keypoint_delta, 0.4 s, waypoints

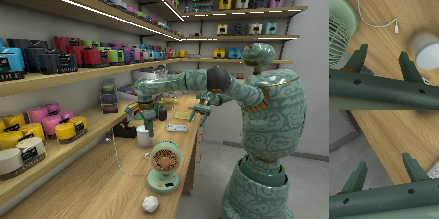R 199 407 919, -48 65 -60, -79 -1 62, 70. L -71 352 682, 7 99 8, -39 -5 92, 62. Camera 526, 0 34 94, 100 -1 0

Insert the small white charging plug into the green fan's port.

R500500500500500500500500500 L459610534530497479527489562
